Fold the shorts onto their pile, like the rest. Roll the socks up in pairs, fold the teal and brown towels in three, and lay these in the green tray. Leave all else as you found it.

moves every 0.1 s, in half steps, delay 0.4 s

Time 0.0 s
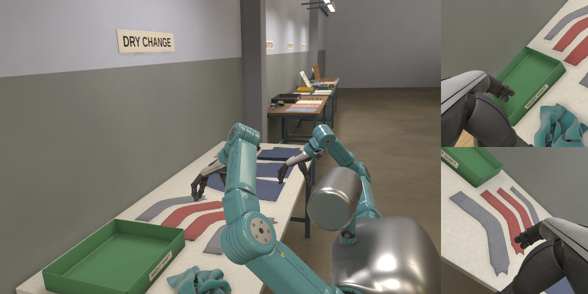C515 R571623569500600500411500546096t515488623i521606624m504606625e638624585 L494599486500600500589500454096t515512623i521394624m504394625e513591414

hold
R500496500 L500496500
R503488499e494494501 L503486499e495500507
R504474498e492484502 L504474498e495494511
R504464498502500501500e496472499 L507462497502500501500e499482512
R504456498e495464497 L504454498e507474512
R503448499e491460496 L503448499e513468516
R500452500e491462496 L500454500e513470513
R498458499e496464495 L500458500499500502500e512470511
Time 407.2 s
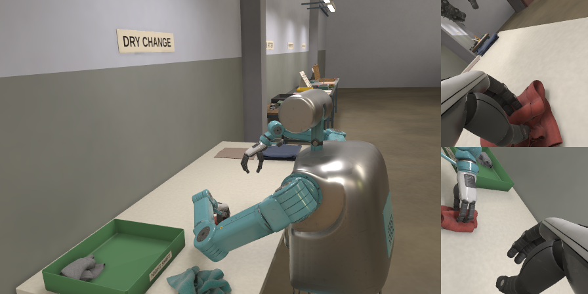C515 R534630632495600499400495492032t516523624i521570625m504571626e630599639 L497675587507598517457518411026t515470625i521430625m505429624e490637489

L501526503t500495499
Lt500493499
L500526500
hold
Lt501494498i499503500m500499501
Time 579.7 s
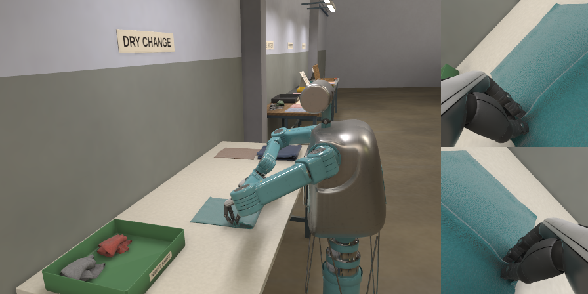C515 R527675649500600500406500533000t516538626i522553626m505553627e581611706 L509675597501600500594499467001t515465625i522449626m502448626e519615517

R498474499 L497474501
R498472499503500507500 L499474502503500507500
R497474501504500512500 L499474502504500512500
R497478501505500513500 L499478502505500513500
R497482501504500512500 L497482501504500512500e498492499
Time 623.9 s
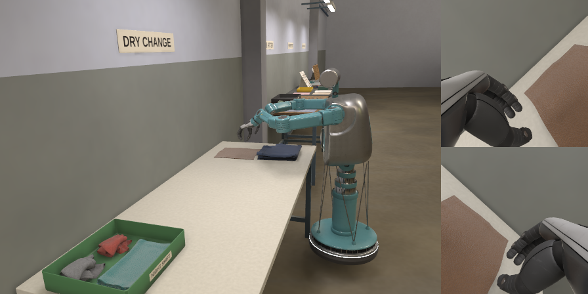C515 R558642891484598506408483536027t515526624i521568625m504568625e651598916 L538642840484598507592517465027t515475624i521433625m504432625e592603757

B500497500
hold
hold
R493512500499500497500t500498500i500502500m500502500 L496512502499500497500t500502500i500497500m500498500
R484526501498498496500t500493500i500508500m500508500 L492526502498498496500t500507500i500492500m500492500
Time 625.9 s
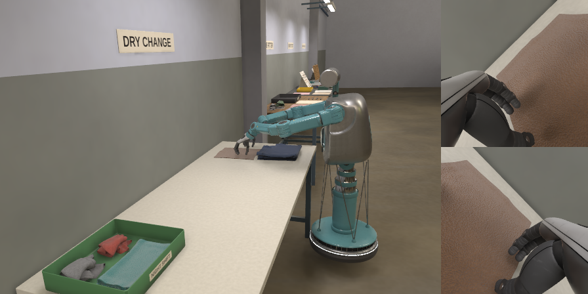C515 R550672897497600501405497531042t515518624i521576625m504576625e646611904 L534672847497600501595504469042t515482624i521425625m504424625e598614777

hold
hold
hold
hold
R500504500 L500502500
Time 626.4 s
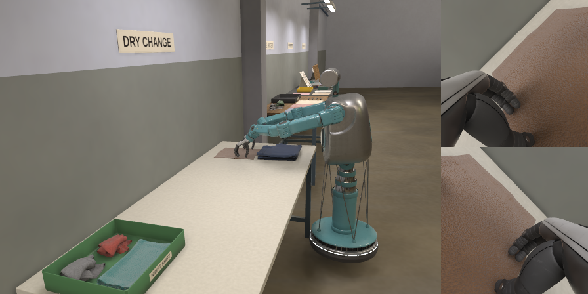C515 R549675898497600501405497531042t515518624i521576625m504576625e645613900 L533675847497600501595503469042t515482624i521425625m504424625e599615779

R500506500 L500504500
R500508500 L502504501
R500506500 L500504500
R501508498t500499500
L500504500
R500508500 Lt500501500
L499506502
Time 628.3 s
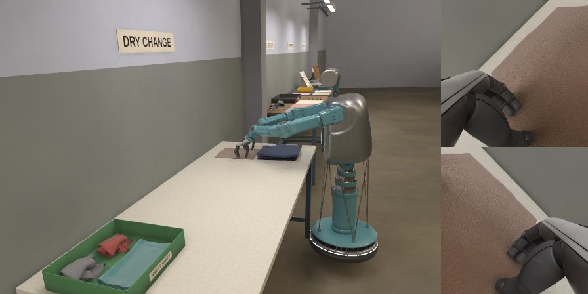C515 R550676897497600501405497531035t515521625i521571625m504571625e645614899 L534676847497600501595503469035t515479624i521428625m504429625e599616780

R499508502t500506500i500494500m500495500 Li500504500m500505500
Rt500506500i500494500m500495500 Lt500495500i500504500m500505500
Rt500506500i500494500m500495500 L498506499t500494500m500506500
Rt500507499i500493499m500495500 Lt500494500i500504500m500505500
Rt500507499i500493499m500495500 L498508499t501494500i500504501m500506500
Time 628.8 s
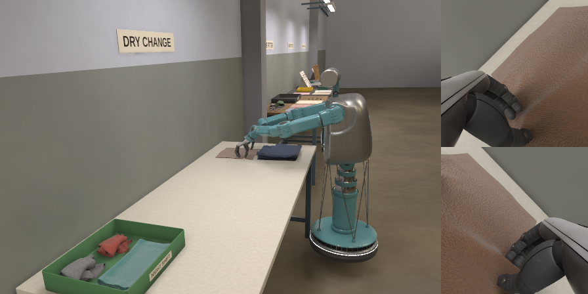C515 R550676897497600501405497531022t515527625i521563626m504564625e645614899 L534676847497600501595503469026t515475625i521434625m504435625e599616780

Rt500507500i500493500m500495500 Lt500494499i500504500m500506499
Rt501502500m500494500 Lt500494500i500505500m500506500
Rt501501499i500493498m500494499 Lt500494500i500506500m500506500
Ri500496499m500494499 L498506499t500494500m500506500
Rt501509498i499494498m500498499 Lt500498499i500507499m500507499
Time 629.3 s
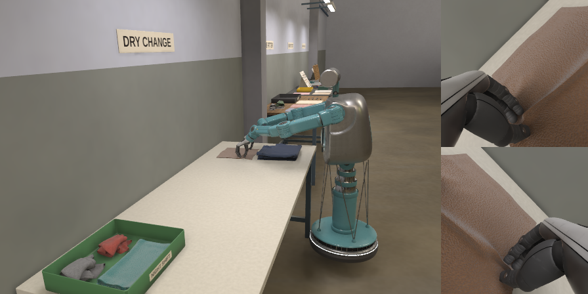C515 R549676897497600501405497531008t514533625i521556626m504556626e645614899 L533676847497600501595503469013t515469625i521439625m504442626e599616780

Rt503521494i498488495m500496497 Li500508499m500502499
Rt504530489i498482492m501493496 Lm500501498
Rt505532486i498480490m501491495 Li500506498
Lt501486496i499507497m501507497
Lt502475491i499513494m501510496
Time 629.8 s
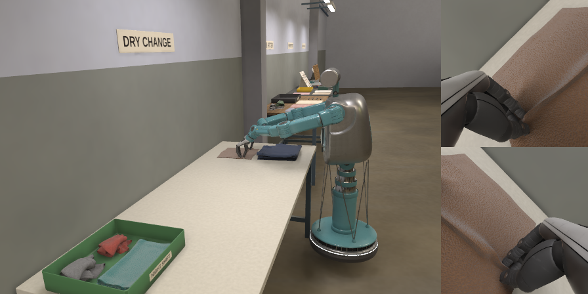C515 R549676897497600501405497531004t514532625i522552626m504550626e645614899 L533676848497600501595503469005t515467626i521444626m504447627e599616780

Lt504467486i498518491m501513494
L499508497
Ri498479490 Lt503469487
hold
hold
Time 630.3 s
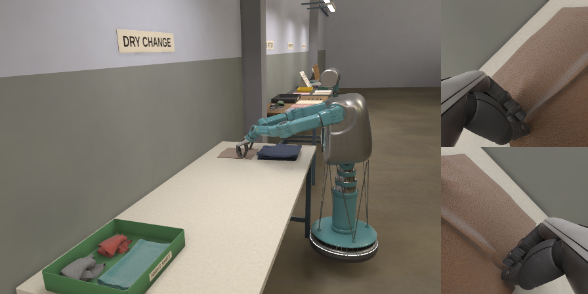C515 R549676897497600501405497531000t513536625i521551626m504551625e645614899 L533676847497600501595503469002t515467625i522450625m504450625e599616780

R501510503 Lt503469487
Rt505531486
R502508501
Lm500512494
L498508499
hold
L498508499i498518491
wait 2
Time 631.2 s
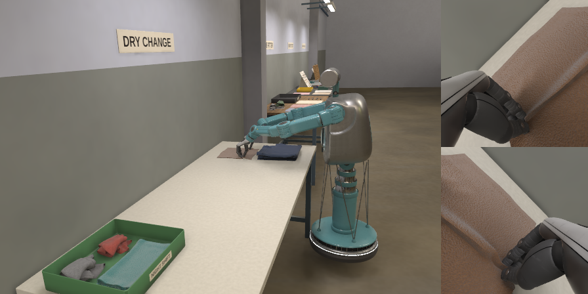C515 R549676897497600501405497531000t514536625i522551626m504551625e645614899 L534676847497600501595503469000t516465625i521450625m506450626e599616780

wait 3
R501510503 L498506499
hold
L498508499
hold
R502508501
hold
hold
R501502503 L498500499
R501494503 L498494499498498499500
R501486503501498498500 L498486499
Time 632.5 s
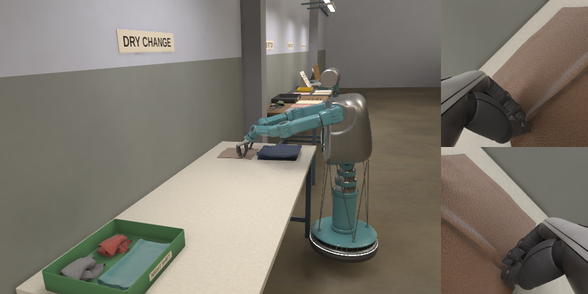C515 R549676897497600501405497531000t514536625i522551626m504551625e645614899 L533676847497600501595503469000t517466625i521450625m508451626e599616780

R500480500 L500478500
R500476500 L500476500
R500474500 L500476500501500503500
R499474502501500503500 L499474502
R500474500 L499474502501500503500
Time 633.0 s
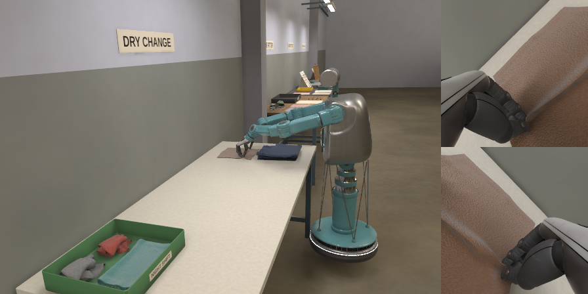C515 R549675898498600501405497531000t514536625i522551626m504551625e645613901 L533675847498600501595502470000t517466625i521450625m508451626e599615780

R499476502501500503500 L499476502501500503500
R497478501501500503500 L498478499501500503500
R498480499501500503500 L497480501501500503500
R498484499 L497484501501500503500
R499492502502500501500
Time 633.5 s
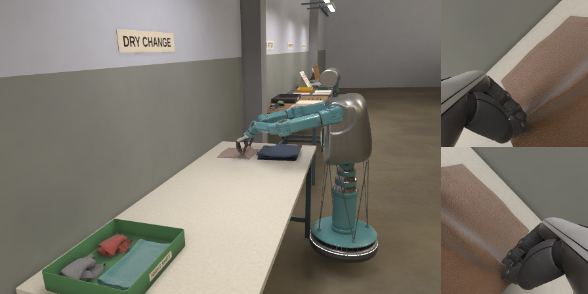C515 R549668898496600501405496530000t514536625i522551626m504551625e645610904 L533668848496600501595504470000t517466625i521450625m508451626e598612778

R499498502 L500498500
L500500500
hold
hold
hold
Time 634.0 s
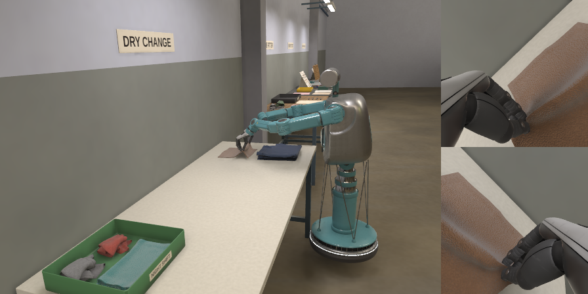C515 R549664898494600502405494530000t514536625i522551626m504551625e646608906 L532663848494600501595506470000t517466625i521450625m508451626e597611777

R498484499499500502500 L499486502501502503500
R498468499499500504500 L496470502502502504500
R497456501501502506500 L496458499502500504500
R497452501502502504500 L497454501502500504500
R498448499502500504500e503470514 L497448501502502504500e493472488
R500444500501500506500 L497444501501502506500e494470491
R503440499501502506500 L500440500503502507500t502469486e495472487
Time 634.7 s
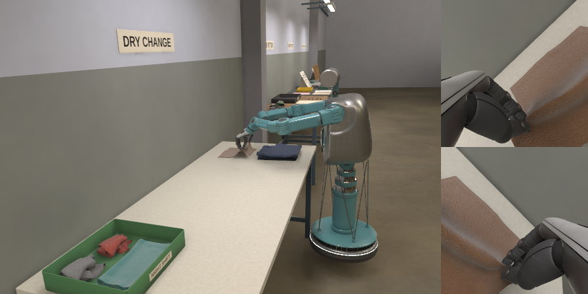C515 R548660898493600502405492530000t514536625i522551626m504551625e646607907 L532660848492600502595508469000t517466625i521450625m508451626e597610776

R504436498501502506500 L503438499503502507500
R506434499501502506500 L505434496503500507500
R508432498501502506500 L507432497501500506500
R512430496503502507500 L509432497501502506500
R513432495503502507500 L511432495503502507500
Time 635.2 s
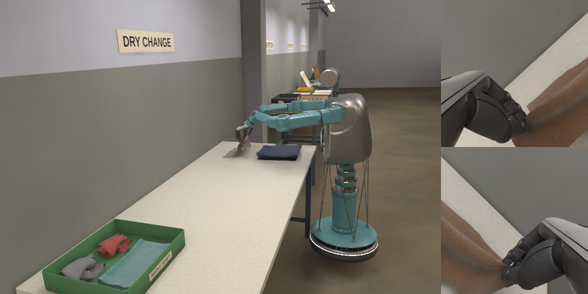C515 R548648898488599504406488531000t514536625i522551626m504551625e647600911 L531648848488599504594512468000t517465625i521450625m508451626e595603773

R515434493501502506500 L511434495504502505500
R516436494502502504500 L512434496502502504500e499466487
R519438494502502504500e509464511 L516438494501502503500
R523440491m501490495 L519442494501502503500
R526444491501502503500 L520446492501502503500
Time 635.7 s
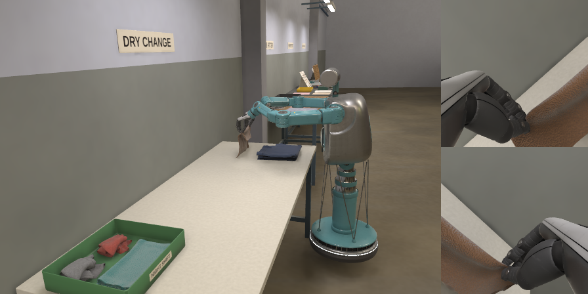C515 R550628897482598506407481533000t514536625i522551626m504551625e649593915 L533628847482598507592520467000t517465625i521450625m508451626e594596769

R527448489 L523448491
R527454489500502500500 L524452490500502500500
R527456489500502500500 L523456491501504503500
R526462491502502501500 L523462491
R522468493 L519468494
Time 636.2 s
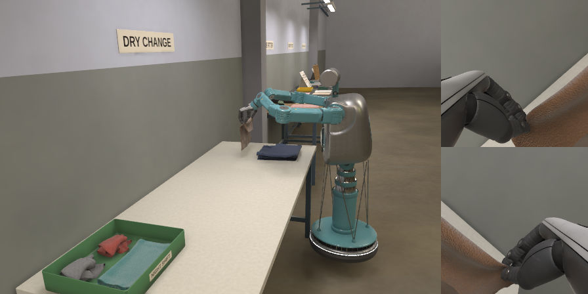C515 R555613895479597508409478534000t514536625i522551626m505551626e652584918 L537613846479597508591523466000t517465625i521450625m508451626e594589766

R513482495 L512482496
hold
hold
hold
hold
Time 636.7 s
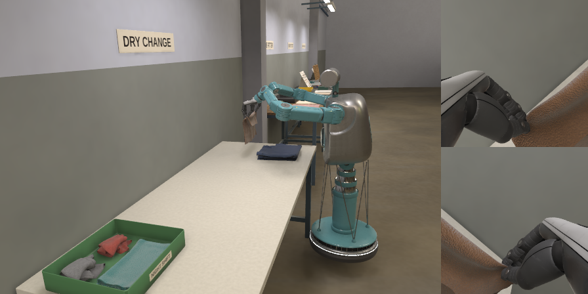C515 R562601892478597509410476536000t514536625i522551626m506552626e654579920 L543601843477597509590525465000t517465625i521450625m508451626e595584763

Lm498507496
Lt503475488
Lm498504496
hold
hold
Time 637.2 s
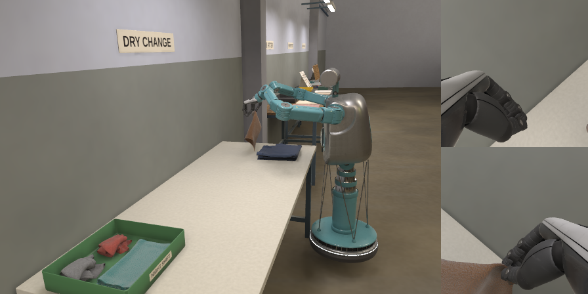C515 R563600892478597509410476536000t514536625i522551626m506552626e654579920 L544600843477597509590524465000t516460623i521453624m507455624e595584763

Lt503477489i499515493m499504497
Lt502485494i499509496m499502499
Lt501493497i500504498m499499500
Lt500501500i502499500m499496502
Lt500502500
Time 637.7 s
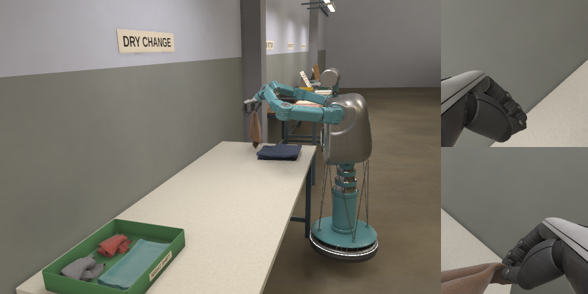C515 R563600892478597509410476536000t514536625i522551626m506552626e654579920 L544600843477597509590524465000t515459623i521452624m505454623e595584763

hold
Lt500499499i500501500m501500500
Lt502488495i499508497m501504498
Lt503478490i498514493m501507496
Lt503478490i498514493m500507496
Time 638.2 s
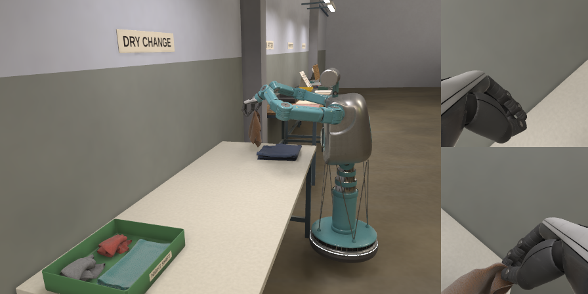C515 R563600892478597509410476536000t514536625i522551626m506552626e654579920 L544600843477597509590524465000t515460623i521450625m504451624e595584763

Lt502487495i499509496m500504498
R500496500 L502500494t502493497i501504498m500500499
R500490500 L505500486t501508500i502489502m499487502
R500484500 L507500476t500524502i502474503m499477502
R500480500 L509500470t500528502i501476502m499475501
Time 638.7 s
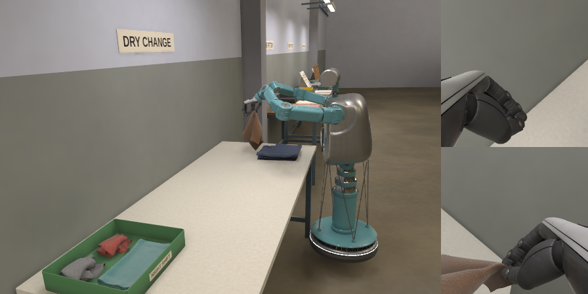C515 R563600892478597509410476536000t514536625i522551626m506552626e654579920 L544600843477597509590524465000t513457621i520451624m504452624e595584763

R500478500 L510500468t500520502i500483500m501484500
R500478500 L511500466i499492499m501492500e505494465
R500478500 L511500466t501502501i499496499e506496463
R501478498 L511498466m500499500
R500482500 L510502471i499500499
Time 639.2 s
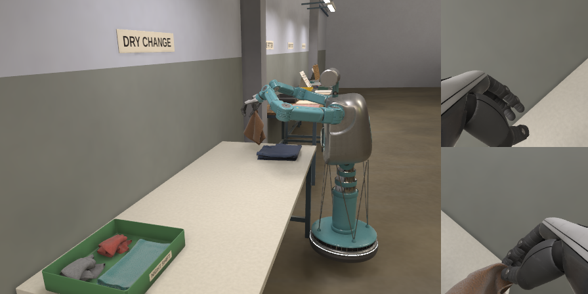C515 R563597892478597509410476536000t514536625i522551626m506552626e654578919 L545600839477597509590525464029t514475623i523430627m503431626e595584758

R499484502 L507500476t500499500
R500488500 L506500485t500499500i499501500
L503500492
Lt500499500i500501500
hold
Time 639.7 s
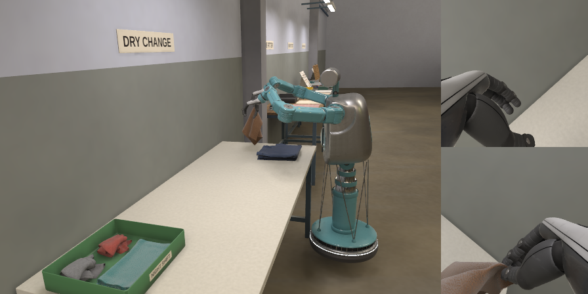C515 R563592892478597509410476536000t514536625i522551626m506552626e654575918 L548600831477597509590525465046t515484624i522423626m504424626e596585749

hold
hold
hold
hold
B500501500
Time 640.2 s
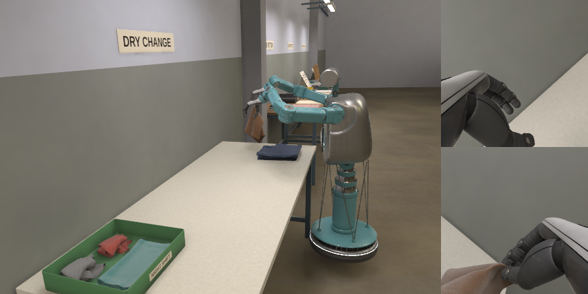C515 R563590892478597509410476536000t514536625i522551626m506552626e654574917 L549600828477597509590524465044t515483624i521424626m504424626e596585747

B500504500
B500510500
B500516500
L499500497 B500522500
B499527501
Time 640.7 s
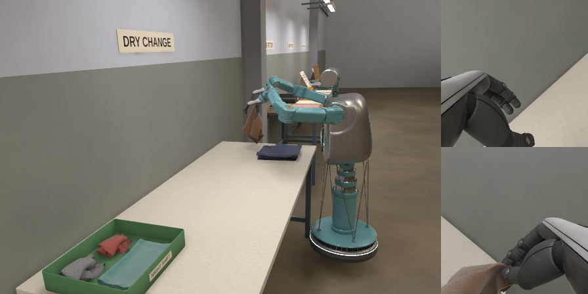C515 R563590892478597509410476536000t514536625i522551626m506552626e654574917 L549600828477597509590524465044t515483624i521424625m504424626e596585747

B499532501
B499537501
B500542500
B500546500
B499550501
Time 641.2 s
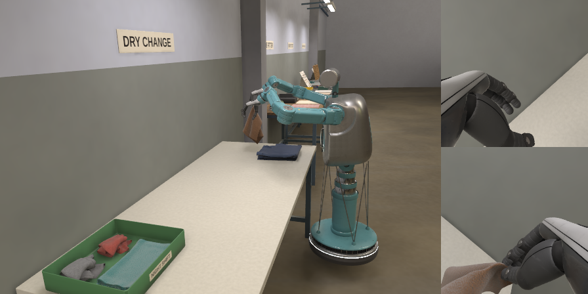C515 R560590885478597509410476536000t514536625i522551626m506552626e650574908 L546600821477597509590524465044t515483624i521424625m504424626e593585738

B499554501
B499558501
B499561501
B499564501
B499567501
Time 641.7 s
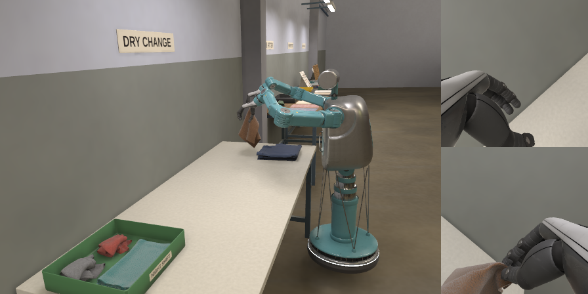C515 R552590864478597509410476535000t514536625i522551626m506552626e642574886 L538600799477597509590524465044t515483624i521424625m504424626e585585716

B499569501
B499571501
B499572501
B499573501
B499573501
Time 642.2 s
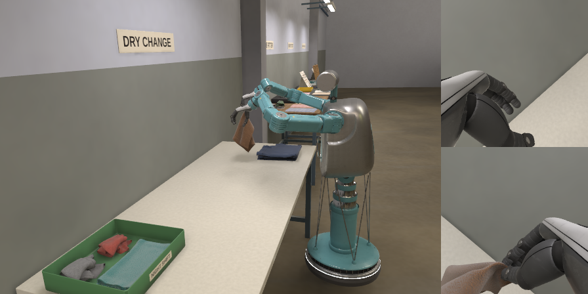C515 R539590828478597509409476535000t514536625i522551626m506552626e630574854 L525600764477597509590524465044t515483624i521424625m504424626e573585683

B499573501
B499573501
B499572501
B499571501
B499569501
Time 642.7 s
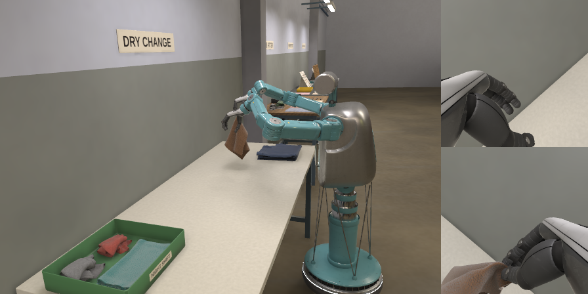C515 R525590790478597509409476535000t514536625i522551626m506552626e615574816 L511600726477597509591524466044t515483624i521424625m504424626e560585646

B499567501
B499565501
B499562501
B499559501
B500555501
